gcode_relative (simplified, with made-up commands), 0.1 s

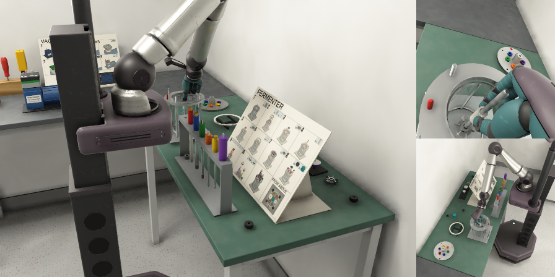R 298 409 151, -20 8 -98, 34 94 1, 3, tips 15 33 124, 16 58 126, 7 45 63, -10 42 56, -22 42 51. Base. Camera -54 -1091 711, 26 86 -43, 96 -29 0

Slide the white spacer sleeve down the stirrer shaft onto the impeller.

G91 G1 X0.0 Y0.0 Z0.0 A0.0 B0.0 C0.0 S0.0
